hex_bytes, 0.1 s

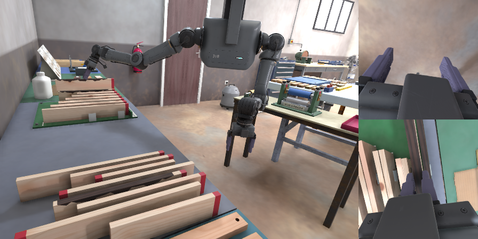R -650 303 1522, -41 88 -22, -47 0 88, 17. L 317 463 892, 0 100 0, -100 0 7, 94. Base. Camera 489, 3 35 93, 100 -7 0

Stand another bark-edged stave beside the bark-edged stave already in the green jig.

7CC7FE8547FE80F7FEFEB800800800800800800000800800800
